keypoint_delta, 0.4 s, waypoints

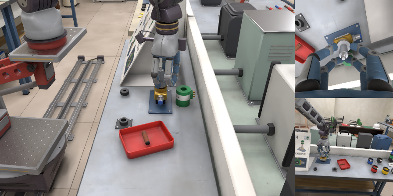R 46 387 686, 1 100 -1, 37 1 93, 28, tips 18 -22 147, 18 22 146, -18 7 142, -18 -7 142. Base. Camera 463, -1 54 84, 100 2 0

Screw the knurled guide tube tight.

R488500490486501535516500464t500508498i500492498m500509503r500492503 B500500500
